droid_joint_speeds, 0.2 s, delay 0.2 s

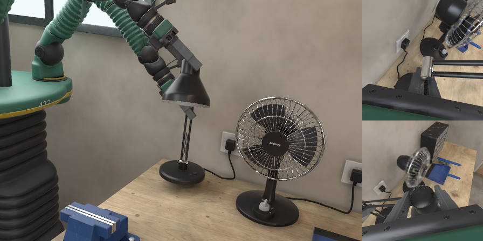R joints -19 31 -4 69 11 32 150, 733 15 472, 71 27 -65, 53 -81 24, 58. L joints -1 31 -5 107 147 3 50, 671 225 259, 69 3 -72, 24 -95 18, 8. Torso joints 811. Base. Camera 1062 -926 635, -33 89 -31, 92 37 9

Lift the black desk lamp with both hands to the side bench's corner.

[0.31, 0.42, 0.10, -0.67, 0.14, 0.26, -0.27, 0.56, -0.26, 0.34, -0.05, -0.57, 0.09, -0.27, 0.16, 1.00, 0.000, 0.000, 0.000, 0.00]
